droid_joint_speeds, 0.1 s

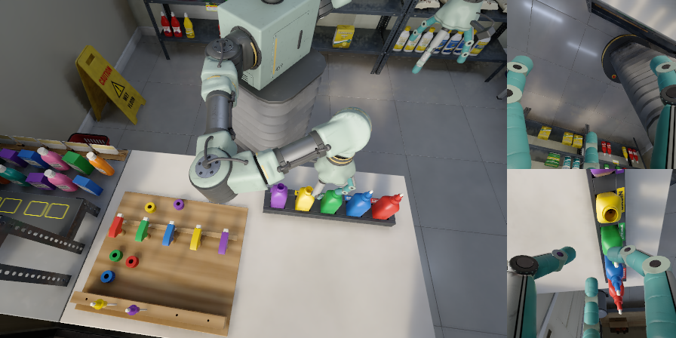R joints 90 50 -75 113 -135 128 111, 469 -251 253, 9 -1 -100, 7 100 -1, 44, tips 0 -30 147, 26 15 146, -26 15 146. L joints 126 39 -98 98 -104 126 -74, 451 201 416, 0 0 -100, 0 -100 0, 142, tips 0 82 147, 71 -41 147, -71 -41 147. Torso joints 456. Base. Camera 526 -590 879, -34 34 -88, 72 69 -1

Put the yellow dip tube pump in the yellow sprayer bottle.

[-0.12, 0.75, 0.08, 0.20, 0.01, -0.09, 0.02, 0.68, 0.000, -0.011, 0.000, 0.000, 0.000, 0.000, 0.000, 0.000, 0.000, 0.00, 0.00, 0.00, -0.01, 0.00, 0.00, -0.01, 0.00, 0.000, 0.000, 0.000, 0.000, 0.000, 0.000, 0.000, 0.000, 0.000, 0.000, 0.000, 0.000, 0.00]
